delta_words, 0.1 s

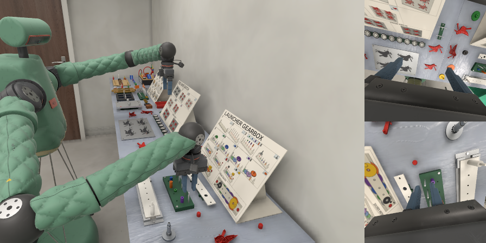R 40 530 692, 0 100 0, -95 0 -30, 24. L -74 313 1263, 0 100 0, 28 0 -96, 110. Base. Camera 613, 1 37 93, 100 -3 0

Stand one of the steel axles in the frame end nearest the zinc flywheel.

R down 7 L right 0 tipaway 0 B500500500
